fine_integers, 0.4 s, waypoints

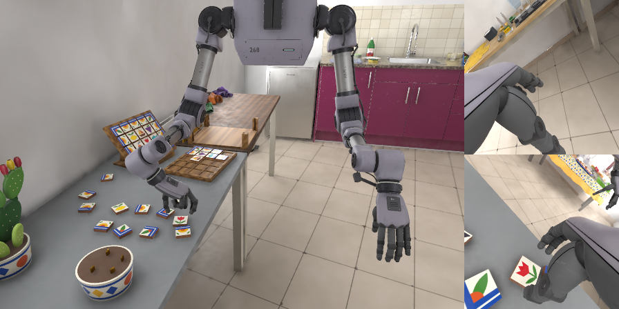R 424 -272 56, 0 0 -100, -22 97 0, 65, tips 15 7 124, 24 87 125, 5 87 125, -11 40 66, -27 38 59. L 518 346 83, 0 0 -100, -100 0 0, 96, tips 15 12 123, 26 -105 124, 5 -106 125, -16 -106 122, -40 -102 103. Base. Camera 1287 97 676, -89 -19 -41, -20 98 -2
42383,-27175,5588,3537,-31207,16,6494,1513,685,12443,2413,8682,12547,500,8675,12517,-1132,4019,6574,-2705,3761,5931,51787,34633,8349,-22223,22192,-14,9600,1502,1197,12309,2592,-10542,12444,500,-10619,12530,-1612,-10633,12168,-3972,-10202,10319,0,0,0

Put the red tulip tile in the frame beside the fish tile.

42259,-27339,4077,3512,-31229,41,6182,1513,885,12443,2413,8582,12547,500,8576,12517,-1155,4041,6511,-2726,3718,5932,51770,34637,8347,-22224,22194,-19,9600,1500,1194,12310,2592,-10540,12445,500,-10616,12531,-1612,-10633,12168,-3972,-10201,10319,-11,-3,0
